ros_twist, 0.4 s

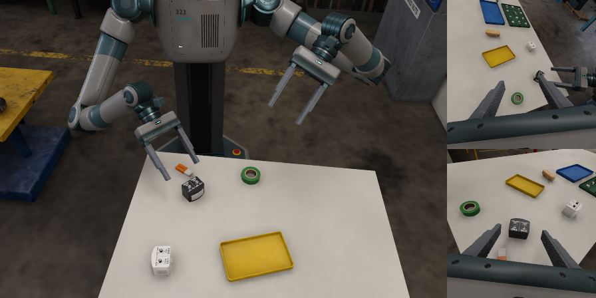R 597 -57 83, 62 49 -61, 62 -79 0, 96. L 577 236 280, 51 -53 -68, -34 -85 41, 80. Camera 1311 9 888, -70 6 -71, 6 100 3

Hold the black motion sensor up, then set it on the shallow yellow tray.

right_twist: {linear: {x: 0.021, y: 0.024, z: -0.045}, angular: {x: 0.00, y: 0.00, z: -0.02}}
right_gripper: {position: 0.093}
left_twist: {linear: {x: 0.000, y: 0.000, z: 0.000}, angular: {x: 0.00, y: 0.00, z: 0.00}}
left_gripper: {position: 0.080}
